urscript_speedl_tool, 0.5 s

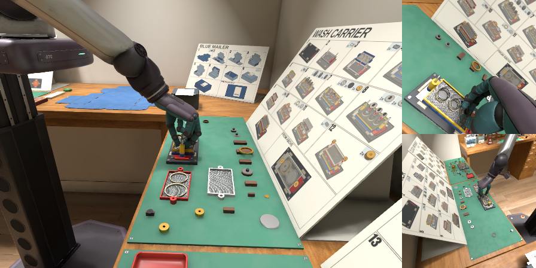R -43 258 549, 0 100 -1, 100 0 9, 9, tips 15 35 125, 23 58 125, 6 60 126, -10 43 56, -22 42 51. Base. Camera 1186, 1 39 92, 100 -3 0

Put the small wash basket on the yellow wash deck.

speedl(in_tool([-0.001, 0.000, 0.001, 0.00, 0.00, 0.00]), a=5)
rq_move(219)
set_thumb([-0.001, -0.027, 0.007])
set_index([0.001, 0.013, 0.003])
set_middle([0.001, 0.020, 0.006])
set_ring([0.000, 0.000, 0.000])
set_little([0.000, 0.000, 0.000])
set_base([0.000, 0.000, 0.000])
